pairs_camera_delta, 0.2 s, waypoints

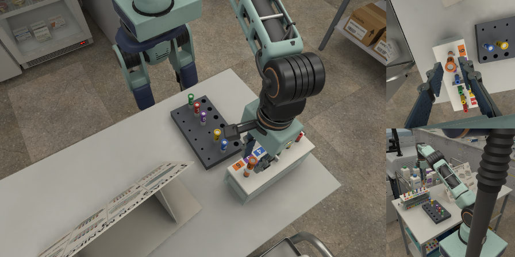R 144 71 630, 0 52 86, -56 -71 42, 34. Base. Camera 792, 0 -51 -86

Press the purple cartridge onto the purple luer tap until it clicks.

position x=-5 y=-26 z=-20 rotation rx=+0.0 ry=-1.0 rz=-1.7
